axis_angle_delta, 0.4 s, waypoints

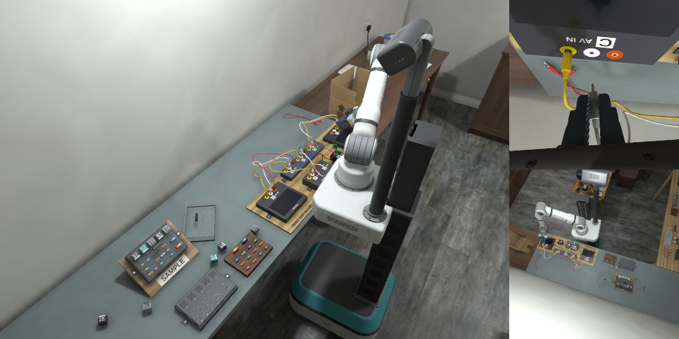R 305 -484 113, 76 -7 -65, -1 99 -12, 9. Base. Camera -178 1125 1279, 40 -61 -68, -85 -52 -4

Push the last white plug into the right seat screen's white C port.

position: 1.3 -0.4 -2.9; rotation: 0.69 -0.05 -0.73 10.0; gripper: 0.0
base: 0.0 0.0 0.0
